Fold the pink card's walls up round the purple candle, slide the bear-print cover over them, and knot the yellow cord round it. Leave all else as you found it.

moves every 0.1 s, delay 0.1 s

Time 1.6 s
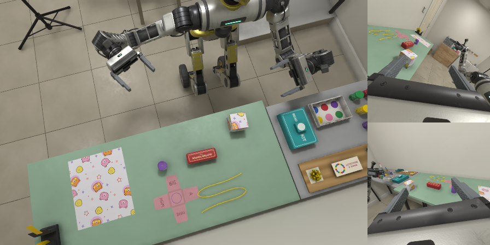C577 R463673334572507431432487428110e432728414 L596691341410507456456466583110e640748403

hold
R500498500 L500498500
R500493500e500493500 L500493500e500493500
R500486500e500486500 L500486500e500486501
R500480501e500480500 L500480500e500480500
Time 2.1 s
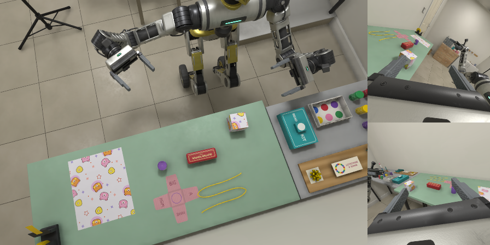C577 R463671334572507431432487428110e431727413 L596688341410507456456466583110e640747402

R500476500e499477499 L500476500e501477498
R500474500e498475498 L500474500e501476497
R500476500e499477499 L500477500e501477499
R500479500e500479500 L500479500e500479500
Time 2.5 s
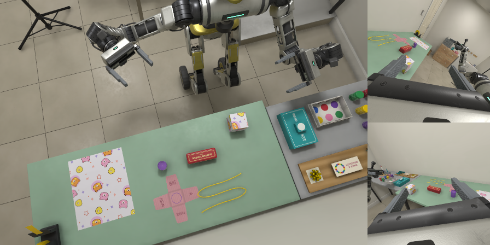C577 R463660334572507431432487428110e431717413 L596678341410507456456466584110e640737402

R500480500e500480500 L500480500e500480501
R500480500e500480500 L500479500e500480500
R500481500e501481500 L500481500e500481501
R500480500e500480500 L500480500e500480501
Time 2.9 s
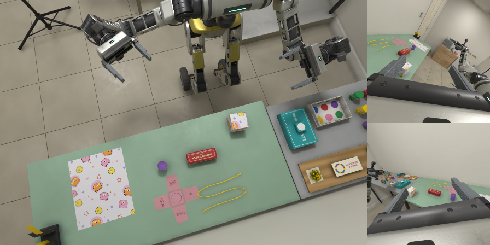C577 R463652334572507431432487428110e431708413 L596669341410507456456466583110e640728402

R500479500e500479500 L500480500e500480500
R500479500e500479500 L500480500e500480500
R500481500e500481501 L500481500e499480501
R500482500e501481501 L500481500e499481501
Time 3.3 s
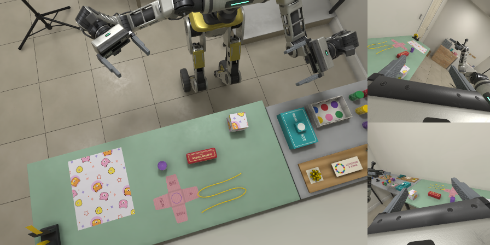C577 R463643334572507431432487428110e431699413 L596661341410507456456466583110e640720402

R500485500e502483502 L500485500e498483503
R500491500e502489502 L500491500e498489503
hold
hold
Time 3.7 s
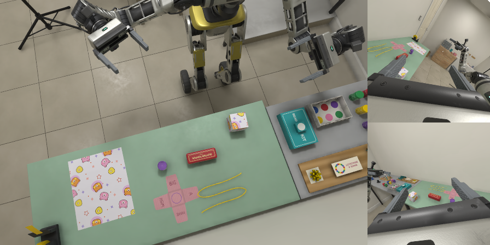C577 R463638334572507431432487428110e432692414 L596655341410507456456466583110e639713403

hold
hold
hold
R506507499500500500470 L502503498500498498494
R514515497501500499500 L504507495501496496500
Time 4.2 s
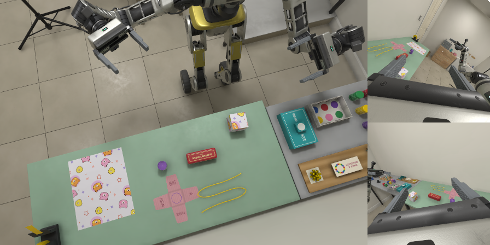C577 R463638334572507431432487428110e432693414 L596655341410507456456466583110e639713403

R523526495 L505512492501493494500
R529534494502500498500 L507516490501491493500
R533539493502500498500 L508517489501490492500
R534540493502500498500 L509518488502490492500
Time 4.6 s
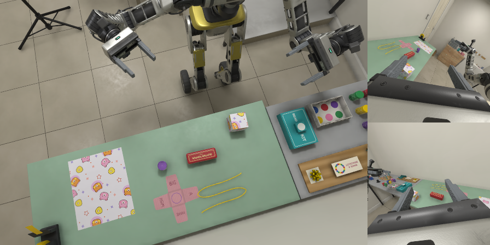C577 R472648333572507431432489428080e435699417 L598660338416515448446469579104e642713405

R534540493502500498500 L509518489503490492500
R534540493502500498500 L509519489503490491500
R534539493502500498500 L509518489503490491500
R534539493502500498500 L509518489503490492500
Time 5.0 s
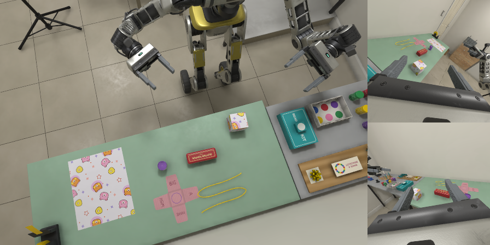C577 R486665329572507431431494428080e441707423 L602668333427527437432474568104e645713408

R534540494503500498500e508507509 L509518489504490492500
R535539494503499499500 L509519489504490492500
R539535495504498501500 L510519489505490492500e501499500
R543529496505497503500 L510519489505491492500
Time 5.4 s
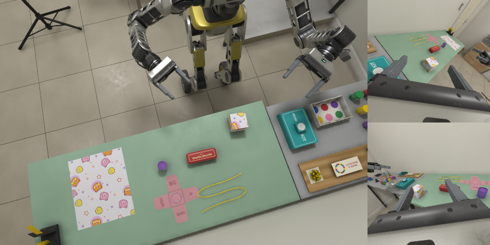C577 R501682327573507432431498427080e445711427 L606676328441538429420480556104e647712410

R548522498507495508500 L510519489506491492500
R552516500509493511500e490490455 L510519489506490493500
R552513501510492512500e508505447 L510519489506490493500
R551512501510492513500e532523445 L510519490506491493500
